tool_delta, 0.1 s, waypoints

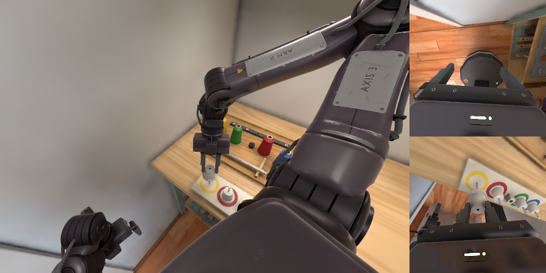R 18 434 278, -3 92 -38, 100 0 -9, 34. L -276 604 88, 0 100 0, 73 0 68, 110. Base. Head -43 45. Camera 1375, 0 71 70, 100 0 0

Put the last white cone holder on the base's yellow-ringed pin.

R501501506500500500490 L500500500500500500500 B500501500 E501500
